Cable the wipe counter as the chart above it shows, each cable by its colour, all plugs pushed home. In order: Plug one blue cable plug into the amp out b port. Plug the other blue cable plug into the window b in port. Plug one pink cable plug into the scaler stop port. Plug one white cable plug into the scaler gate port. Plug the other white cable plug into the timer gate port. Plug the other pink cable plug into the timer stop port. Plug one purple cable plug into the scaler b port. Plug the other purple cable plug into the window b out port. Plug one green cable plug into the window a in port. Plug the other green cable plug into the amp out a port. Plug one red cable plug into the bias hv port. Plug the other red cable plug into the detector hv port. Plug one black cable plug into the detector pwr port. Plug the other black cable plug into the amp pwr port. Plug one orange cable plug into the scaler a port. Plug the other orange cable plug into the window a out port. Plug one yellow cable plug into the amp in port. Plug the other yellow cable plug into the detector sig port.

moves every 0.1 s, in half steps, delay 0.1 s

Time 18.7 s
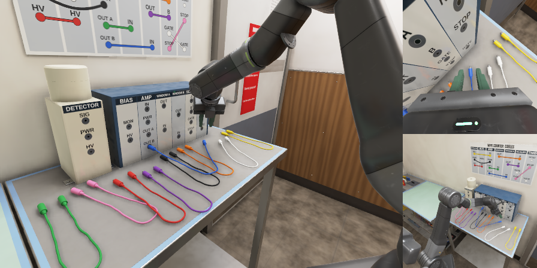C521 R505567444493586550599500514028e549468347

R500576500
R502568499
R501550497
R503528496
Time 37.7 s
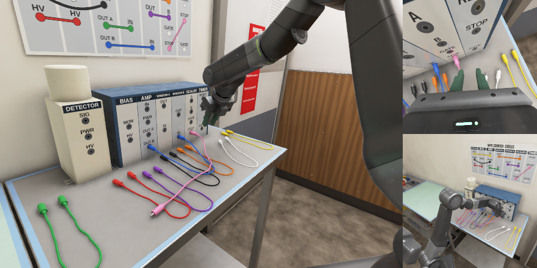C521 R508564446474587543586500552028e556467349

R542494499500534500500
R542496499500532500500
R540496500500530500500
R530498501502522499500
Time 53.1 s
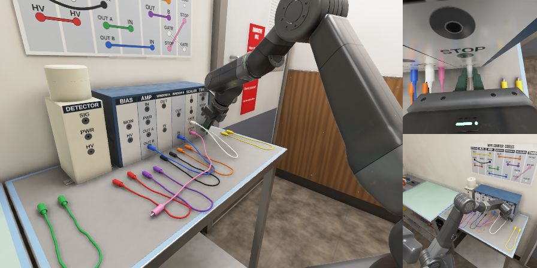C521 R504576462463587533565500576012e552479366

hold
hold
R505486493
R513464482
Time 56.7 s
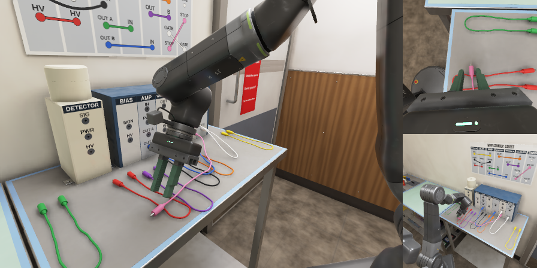C521 R479573346474587458415500553027e548461325

hold
hold
R497520495
R496540491
R496548491
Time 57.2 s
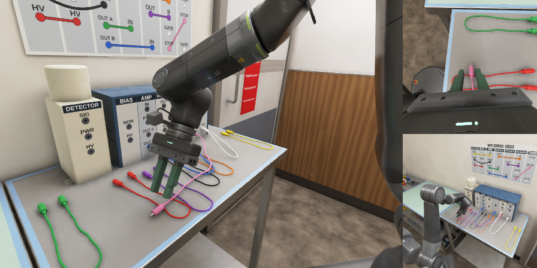C521 R478575345473587458415500553027e547461325

R497542495
R501526497
R502510499
hold
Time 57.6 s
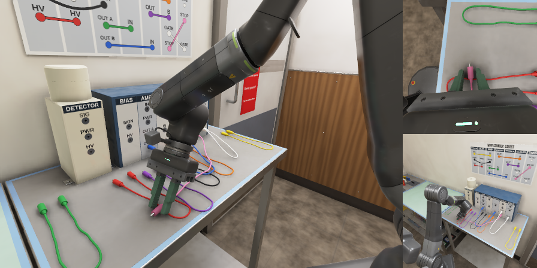C521 R477584344474587458415500553027e541464328

R504502498500500500472
hold
hold
hold
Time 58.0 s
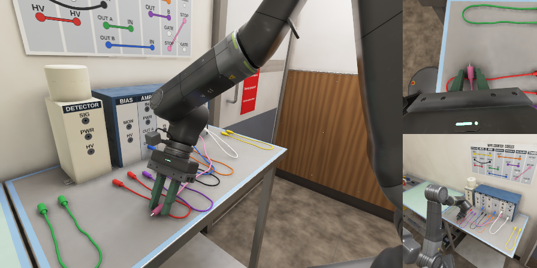C521 R477584344473586457416500553027e541465328

hold
hold
hold
hold
R502472499502502499500
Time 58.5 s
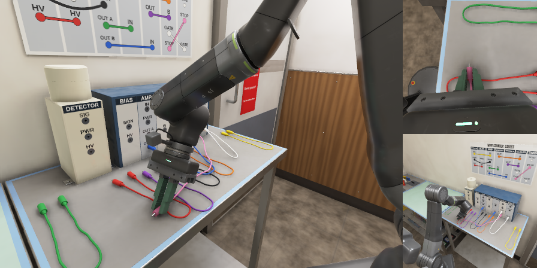C521 R478585344473586457415500553012e541465328

R503442501502506499500
R511416508501514502500
R517400516498524501500
R520394523500532500500
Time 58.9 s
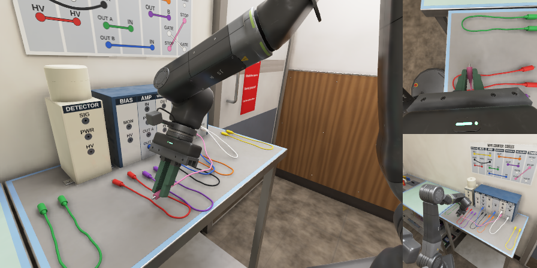C521 R479571346470587460420500560012e549460324

R521398530500534500500
R525404541500534500500
R526412556500536500500
R528422571500536500500
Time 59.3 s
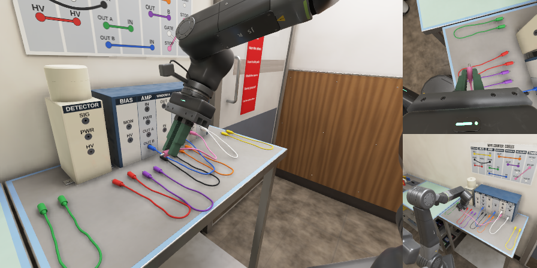C521 R484549354461587469439500579012e565453317

R530432579500536500500
R530440588500536500500
R530446592502534499500
R530450592502534499500
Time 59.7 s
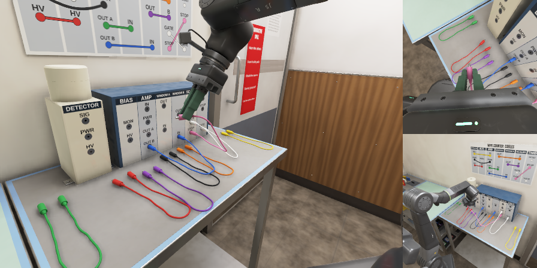C521 R490534373454587481463500593012e573452316

R530450592500534500500
R531454594500536500500
R530462597502538499500
R528472598502538499500
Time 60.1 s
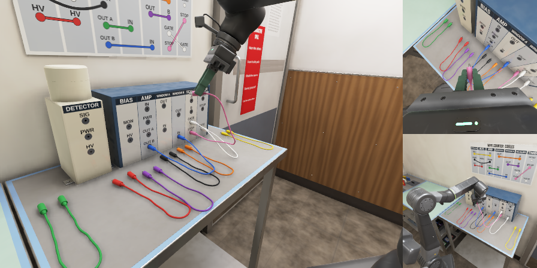C521 R497524394451587494489501599012e574452319

R526482597501536502500
R526494597501536502500
R523502596502538499500
R520516595502538499500
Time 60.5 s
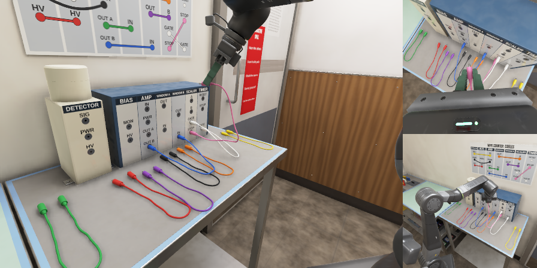C521 R503521416450586508517501598012e572454327

R519530593502538499500
R520548590502536499500
R519562584501534502500
R518574576501532502500
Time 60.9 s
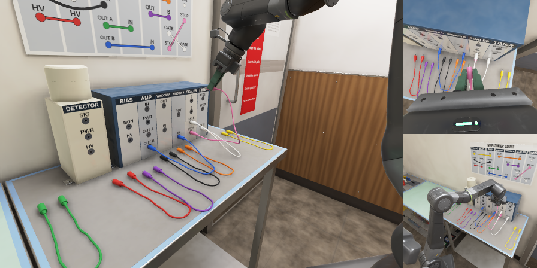C521 R508529437455587522544500590012e568458338

R516580568502528499500
R513584558502524499500
R511580548502520499500
R508554530502514499500
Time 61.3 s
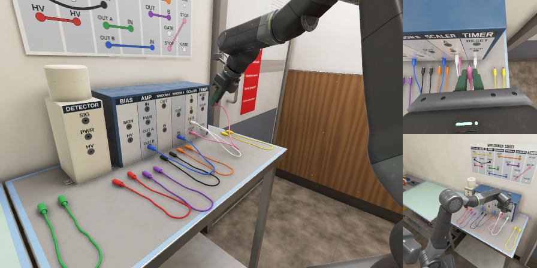C521 R511547452460587531561500579012e563464349

R504526512
R502510504500502500500
R501506502
hold
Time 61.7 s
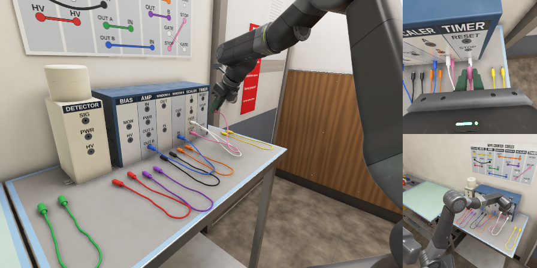C521 R512553456462587533565500576012e561467354

R501500497
hold
hold
R487498509501500502500
R474500520
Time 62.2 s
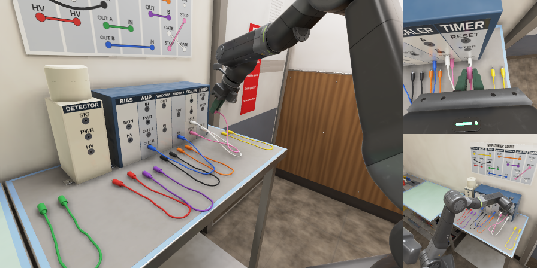C521 R512554456462587533565500576012e561468354

R472500520503502501500
R477498516
R482496513501500502500
R486498512501500502500
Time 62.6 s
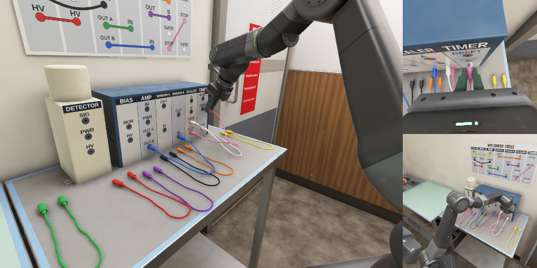C521 R506554461462586534566500575012e558471358

R486498512502500504500
R484498512504500503500
R482500513504500503500
R484500512
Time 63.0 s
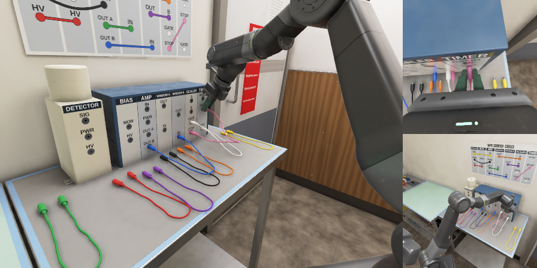C521 R503554463461585534566500575013e556473360

R486500512
R487500509
R496500502503500501500
R504500496500500500500
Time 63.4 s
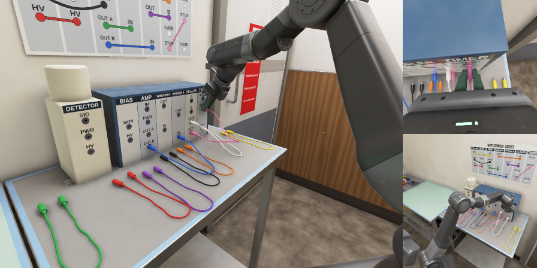C521 R503554463461586534566500575012e556474360

R505498493
hold
hold
R504500494499500498515
hold
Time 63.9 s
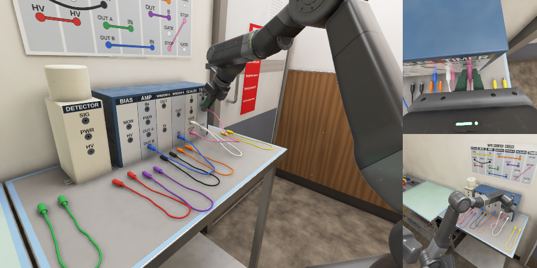C521 R503554463461585534566500575012e556473360

hold
R503498496
hold
hold
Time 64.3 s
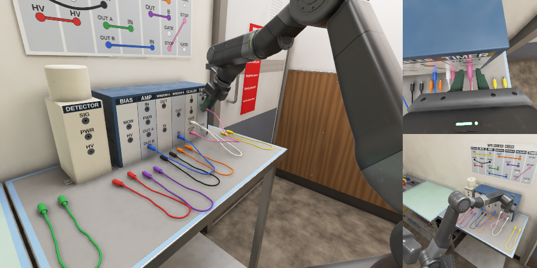C521 R504554462461586534566500575027e556473360

R505488491
R512468479
R504458454
R480464427
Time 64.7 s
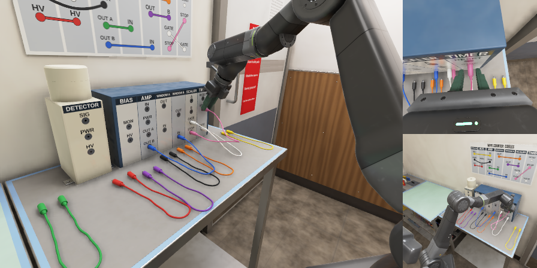C521 R505551461461586534566500575027e558471357

R460476410
R453488405
R450496404
R450500404
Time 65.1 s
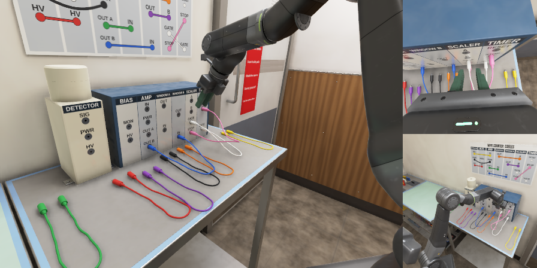C521 R498545443461586534566500575027e558463344

R450504404
R450508404499500498500
R451514406
R452522408
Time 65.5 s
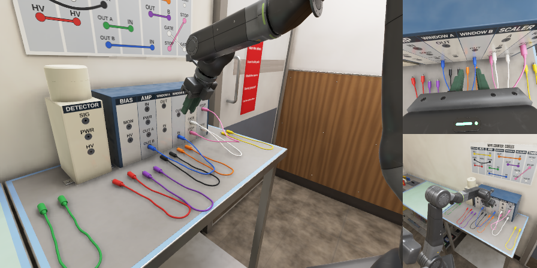C521 R486546422462586534566500575027e558459332

R453530409
R456540412
R459546418
R463550425
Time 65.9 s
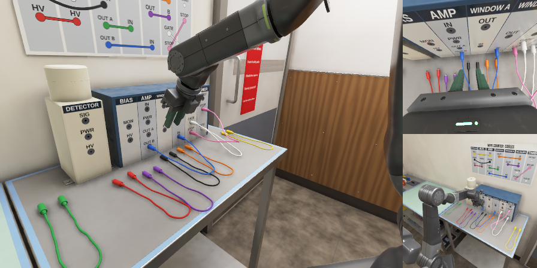C521 R475553402462586534566499575027e555458325

R471542441497498499500
R482526464
R494512483
R500504491
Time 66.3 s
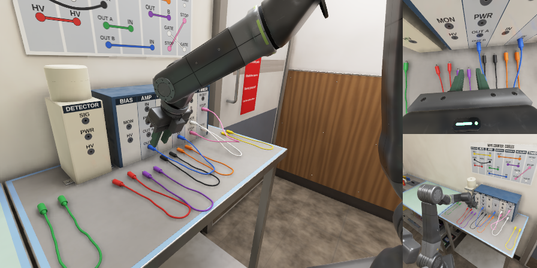C521 R469562390462587533565500576027e549459322

R500500496
R501500497
hold
hold
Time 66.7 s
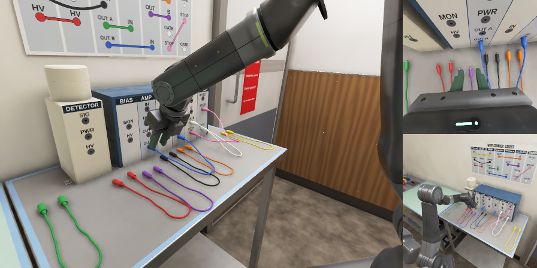C521 R468563389462587532565500576027e549460322

hold
R501520497
R501546497501502502500
R502566499
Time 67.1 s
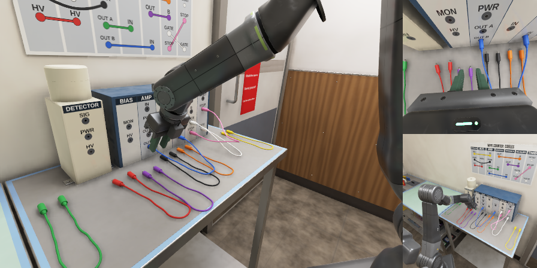C521 R468567388462587533565500576027e548460323

R502574499
R502566499
R503550496
R503528496
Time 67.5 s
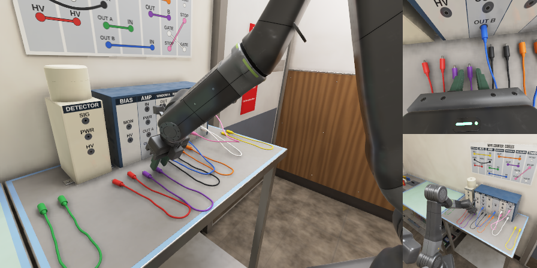C521 R468582389462586533566500575027e540465327

R502510499
R502500499
R502498499500500500472
hold
hold
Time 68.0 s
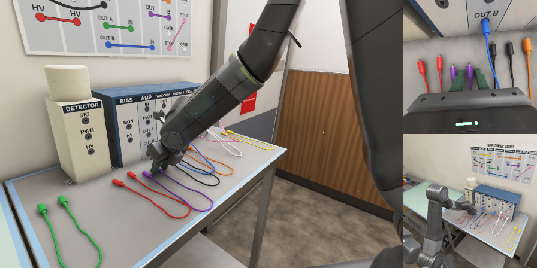C521 R468584389462586533566500575027e538467328

hold
hold
hold
hold
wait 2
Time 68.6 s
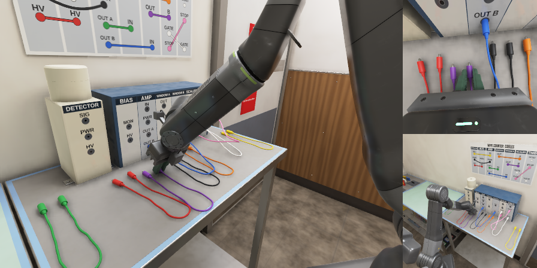C521 R468584389462586533566500575012e538467328

hold
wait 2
R504472498
R507442496
R521416492
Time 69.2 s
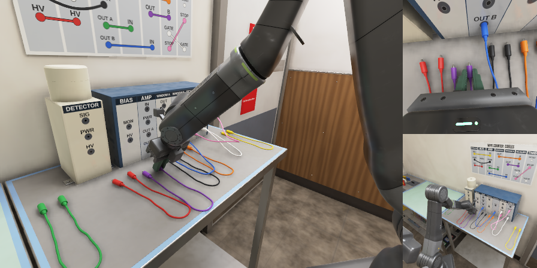C521 R468580389462586533566500575012e539466327

R532402493
R543396497
R548398503
R552404514
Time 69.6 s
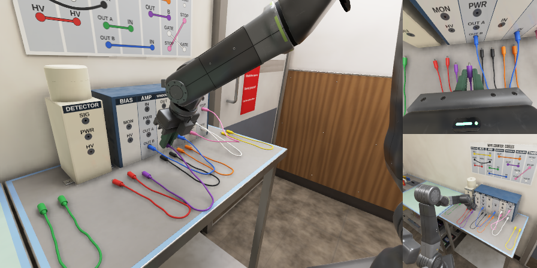C521 R476559388462586533566500575012e554457320

R557410525
R562418536
R567424545
R564430557
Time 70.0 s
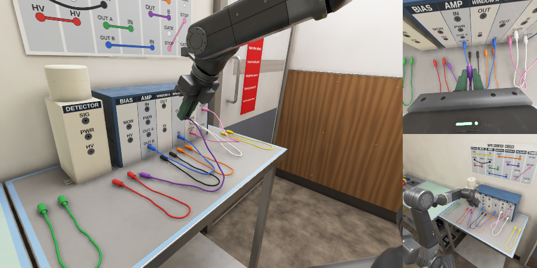C521 R489540394462586533566501575012e569452315

R559440569
R545458582
R532478596
R514508600
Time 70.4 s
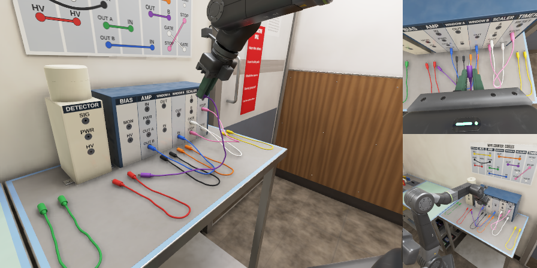C521 R500529411462586533566501575012e574452317

R502534599
R497556589
R497572575
R499580561
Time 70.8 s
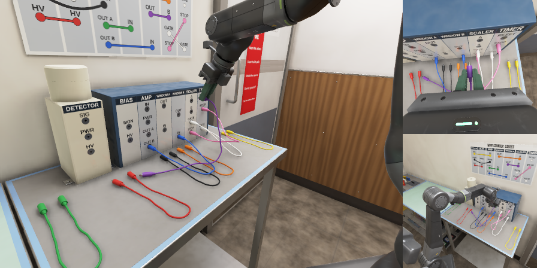C521 R501538432462587533566500575012e565457333

R500578549
R502554530
R500526513
R501510502
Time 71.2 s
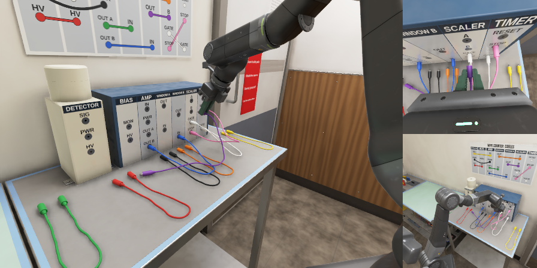C521 R501552442462587533566500575012e559463345

R500504500
R500502500
hold
hold
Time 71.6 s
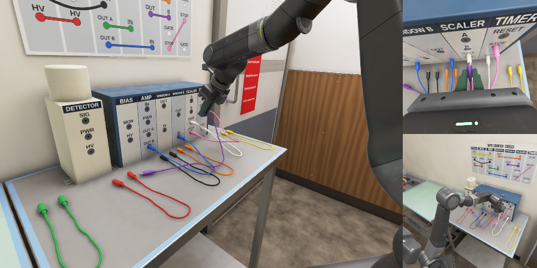C521 R501554442462586533566500575012e558464346

hold
R488500508
R478500518500498500500
R476500519
R478498515
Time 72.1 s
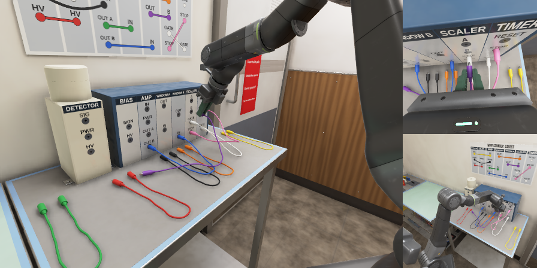C521 R498554445462587533565500576012e556466348

R482496513503500501500
R484496512
R486498512502500504500
R484498512
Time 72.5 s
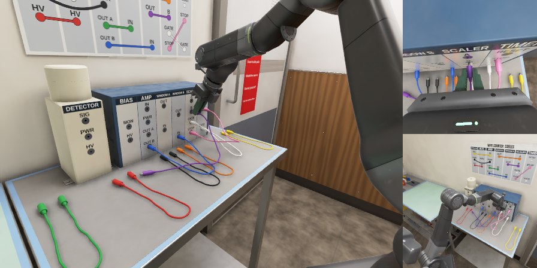C521 R494554448462586533565500576012e554468351

R484498512504500503500
R482498513
hold
hold
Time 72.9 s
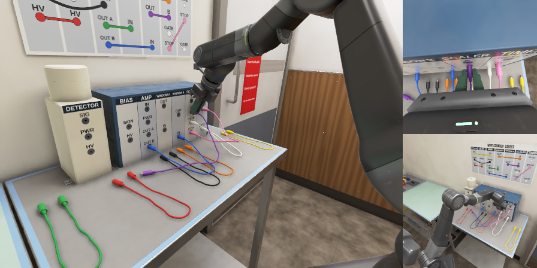C521 R493554449462586533565500576012e552470352

R496500502504500503500
R504500496501500502500
R505500493500500500500
hold
